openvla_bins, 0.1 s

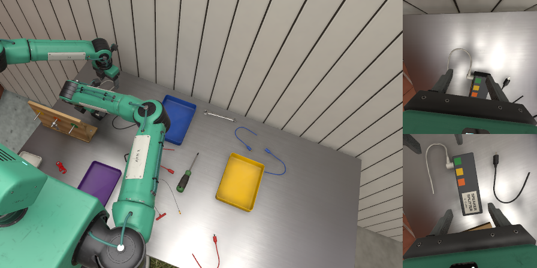R -473 -110 1246, 3 21 98, 85 51 -14, 80. L -428 -242 1309, -13 45 88, 85 51 -14, 75. Base. Camera 2016, 13 -46 -88

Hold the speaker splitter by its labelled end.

128 128 128 128 128 128 185 128 128 128 128 128 128 174 128 128 128
